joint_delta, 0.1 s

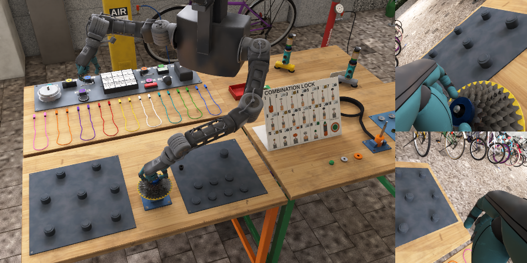R joints 73 86 -47 123 75 -89 49, 459 -400 383, -1 0 -100, 97 -26 -1, 38, tips 15 11 114, 15 83 114, 6 44 74, -10 40 66. L joints 72 14 -76 53 85 -52 -25, 689 11 118, 1 0 -100, -54 84 0, 26, tips 17 -19 106, 16 -75 107, 6 -45 63, -10 -42 56. Torso joints 384. Base. Camera 1618 552 1303, -71 -27 -65, -37 93 2

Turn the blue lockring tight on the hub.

R500500500500500500499501t500500500i500500500m500500500r500500499 L489528486597314521825501t500501500i499499500m500501505r500501505 B500500500
